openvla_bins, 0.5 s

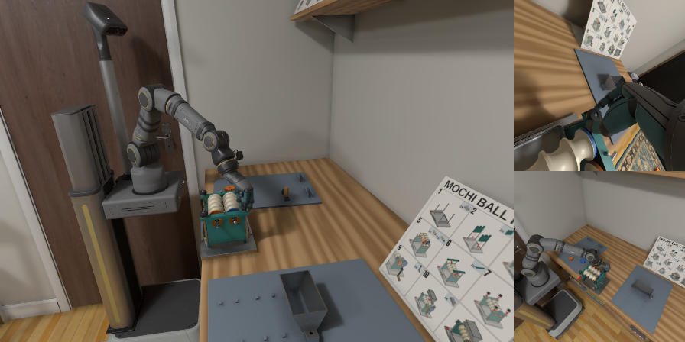R -36 108 908, 5 92 38, 64 27 -72, 12, tips 13 22 104, 14 55 105, 6 38 52. Base. Camera 1391, -5 -93 -37

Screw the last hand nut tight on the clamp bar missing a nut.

128 127 129 133 255 178 0 128 128 128 128 128 128 128 128 128 128 128 128
